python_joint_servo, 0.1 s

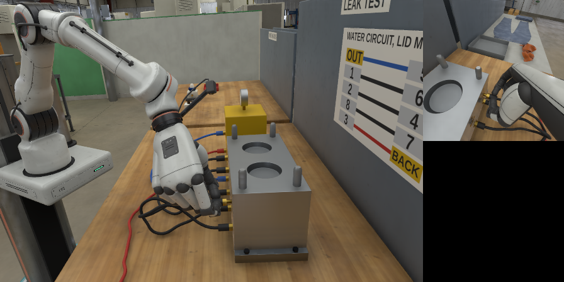R joints 5 27 89 -38 38 79, 801 -87 103, 32 29 -90, 43 -89 -14, 0, tips 24 51 154, 26 80 157, 9 64 89, -14 62 79, -32 59 72. Torso joints 486. Base. Camera 1045 -530 464, -45 81 -38, 88 47 -6
arm.servo_j([0.087, 0.477, 1.547, -0.662, 0.670, 1.374])
arm.gripper.move(0.000)
arm.move_thumb(0.024, 0.051, 0.154)
arm.move_index(0.026, 0.080, 0.157)
arm.move_middle(0.009, 0.064, 0.089)
arm.move_ring(-0.014, 0.062, 0.079)
arm.move_little(-0.032, 0.059, 0.072)
torso.move(0.486)
base.move(0.000, 0.000, 0.000)

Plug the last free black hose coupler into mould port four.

arm.servo_j([0.086, 0.479, 1.544, -0.663, 0.672, 1.373])
arm.move_thumb(0.028, 0.074, 0.142)
arm.move_index(0.031, 0.057, 0.142)
arm.move_middle(0.009, 0.064, 0.090)
arm.move_ring(-0.015, 0.061, 0.079)
arm.move_little(-0.031, 0.059, 0.072)
